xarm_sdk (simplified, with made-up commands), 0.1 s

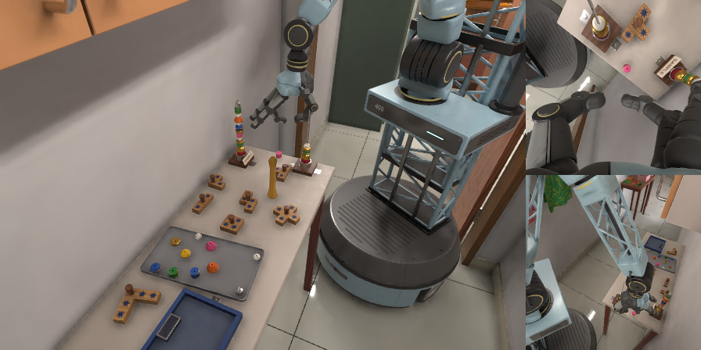R 435 -192 812, 6 -2 -100, 93 -37 6, 24, tips 0 -25 158, 30 124 157, 0 23 160, -30 117 163. Base. Camera 1022 551 1357, -42 -65 -63, -84 55 -1
arm.set_servo_cartesian([434.7, -191.6, 812.3, 176.3, -0.3, 68.4])
arm.set_gripper_position(135)
arm.move_thumb(0.0, -24.7, 157.6)
arm.move_index(30.3, 124.1, 157.2)
arm.move_middle(0.0, 22.7, 160.0)
arm.move_ring(-30.3, 117.4, 163.3)
base.move(0.0, 0.0, 0.0)

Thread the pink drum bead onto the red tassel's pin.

arm.set_servo_cartesian([441.6, -197.5, 802.2, 176.4, 0.2, 58.9])
arm.set_gripper_position(134)
arm.move_thumb(0.0, -24.5, 157.6)
arm.move_index(30.3, 124.5, 156.9)
arm.move_middle(0.0, 22.8, 159.9)
arm.move_ring(-30.3, 125.1, 156.7)
